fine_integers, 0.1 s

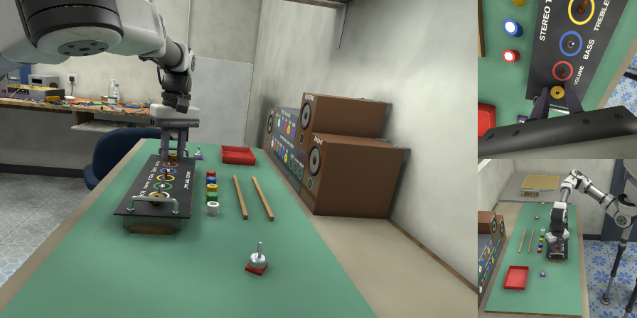R 636 104 63, -1 -1 -100, -95 -32 1, 29. Base. Camera 579 -616 272, 29 92 -27, 95 -27 12
63581,10441,6279,25404,-18289,12,2866,0,0,0

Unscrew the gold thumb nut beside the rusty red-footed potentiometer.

63569,10422,6294,25412,-18277,13,0,-21,-4,0
